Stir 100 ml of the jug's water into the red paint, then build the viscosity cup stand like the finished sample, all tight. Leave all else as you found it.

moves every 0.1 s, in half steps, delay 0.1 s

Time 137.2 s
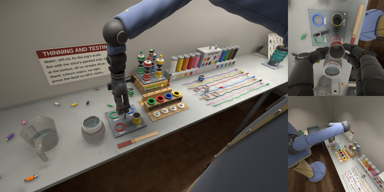C539 R479634378501600500547499412036t500470677i515530678m485527678e559499430

R497594496e486570501
R501580498e495574504
R501554498e507564508
R501532498e508542507
R500516496t500507498i500493498m500495499e504520505
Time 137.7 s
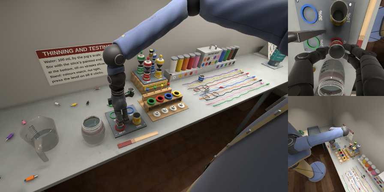C539 R479652378501600500547500412036t500470677i515530678m485527678e557515431

R500506496e500508500
hold
hold
hold
hold
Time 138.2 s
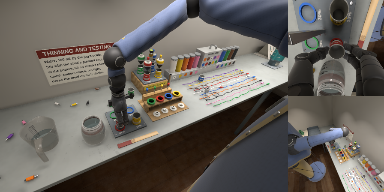C539 R479653378500600500547500412036t500470677i515530678m485528678e557515431

hold
hold
hold
R494500494506502489500
R490504493512502477500
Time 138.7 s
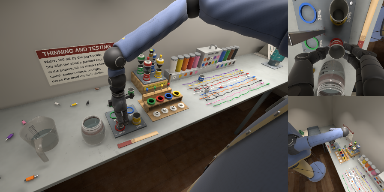C539 R479653378503600501547500412036t500470677i515530678m485528678e554515429

R487508491512500477500
R490514493509500482500t500509498m500494499
R497514496i500492498
R501510498
R501506498m500493498
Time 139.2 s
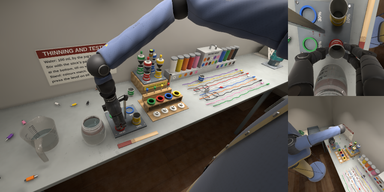C539 R477656378515599508547500411036t500470677i515530678m485528678e541516422

R497506496
R492504493
R491502491
R498498495497500510500t500508498i500493499m500495499
R506500501492500519500t500509498
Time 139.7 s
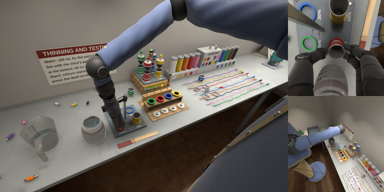C539 R476657377513599507547500412036t500470677i515529678m485527678e542517422

R515504506489500521500t500510497i500492498m500494498
R515504506490500519500i500491498m500493498
R510504503493500512500t500511497m500492498
hold
Rm500493498
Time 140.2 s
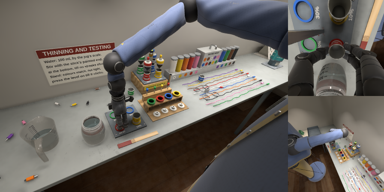C539 R478658378500600500547500412036t500470677i515530678m485527678e555520430

hold
hold
hold
R501500498500500500500
hold
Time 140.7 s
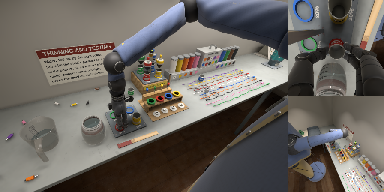C539 R478658378500600500547500412036t500470677i515530678m485527678e556520430

hold
hold
hold
hold
Rt500506498i500494499m500496499
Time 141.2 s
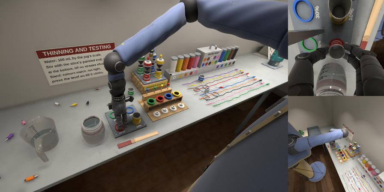C539 R478658378500600500547500412036t500470677i515530678m485527678e556520430

R500498496t500501500i500499500m500499500
Rt500499500i500501500m500501500
R499494497t500498500i500503500m500503500
R501474498t500497500i500504500m500504500e504480502
R496454503t500494500i500506500m500507500e507468504
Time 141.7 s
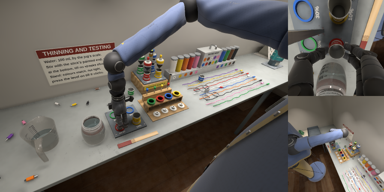C539 R478656378500600500547500412041t500467677i515533678m485530678e556518430

R473444524t500493500i500506500m500507500e502460501
R446448550i500504500
R424466573i500501500m500503500
R417486587
R418494597e472502485
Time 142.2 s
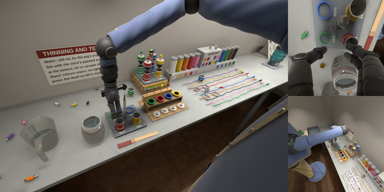C539 R464646393500600500547500412054t500461677i515538678m485537678e553511429

R429494602e472500485
R447492610e480500487
R469490617e495500497
R507494617e518502509
R543490614
